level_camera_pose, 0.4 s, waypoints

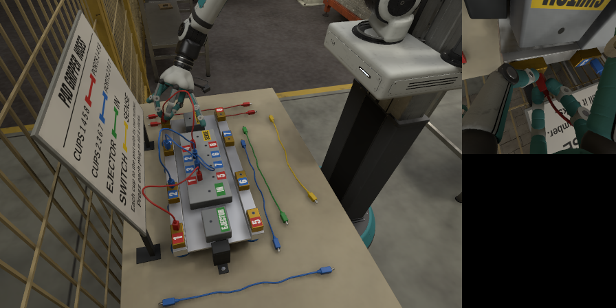R -195 553 691, -34 77 -54, -40 -64 -66, 15, tips 0 -14 146, 113 -36 129, 11 12 147, -11 12 147, -112 -37 130. Base. Camera 668, 1 73 69, 100 -1 0
R451638423466577446460436434015t500500500i500500500m500500500r500500500l500500500 B500500500

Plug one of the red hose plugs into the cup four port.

R452641423467577446460437434024t500498501i499500500m462492478r538490477l499500499
